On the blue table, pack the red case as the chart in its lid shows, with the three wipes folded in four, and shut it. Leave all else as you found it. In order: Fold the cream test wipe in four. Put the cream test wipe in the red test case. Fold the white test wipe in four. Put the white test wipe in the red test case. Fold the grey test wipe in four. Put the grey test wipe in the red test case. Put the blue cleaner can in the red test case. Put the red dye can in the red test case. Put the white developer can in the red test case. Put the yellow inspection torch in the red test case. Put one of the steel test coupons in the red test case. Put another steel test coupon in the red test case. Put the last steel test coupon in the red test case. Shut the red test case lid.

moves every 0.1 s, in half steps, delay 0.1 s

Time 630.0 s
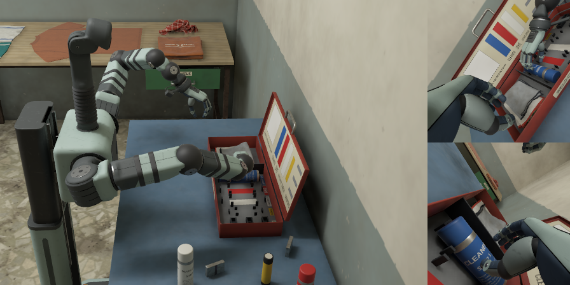C531 R532764644511592538493462592040t513514604i517566605m504567605r489569603e486701559 L493727677508600499401509509023t513479604i518443605m503443605r489443603e413691718

R493462481
R493462481
R493464481
R493464481
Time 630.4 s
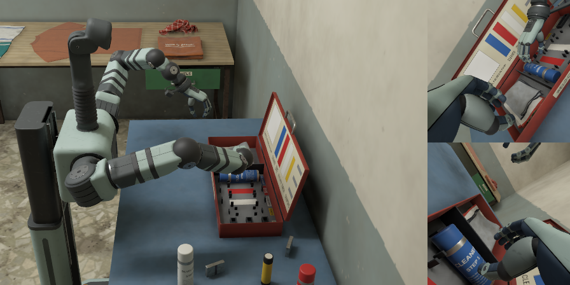C531 R531756640511592538493462592045t513510605i517568605m504568605r489569603e485693555 L493727677508600499401509509023t513479604i518443605m503443605r489443603e413691718

R493466481
R494468483
R494472483
R494476483
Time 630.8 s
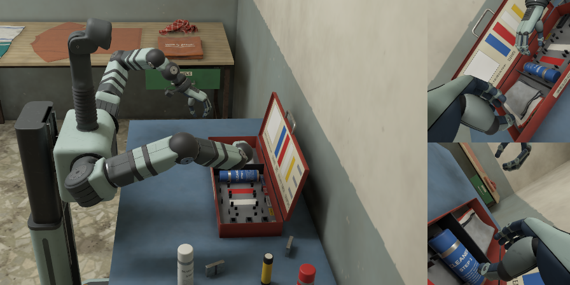C531 R530749637511592538493462592045t513510605i517568605m504568605r489569603e483687552 L493727677508600499401508509023t513479604i518443605m503443605r489443603e413691718

R495478485
R496484491
hold
hold
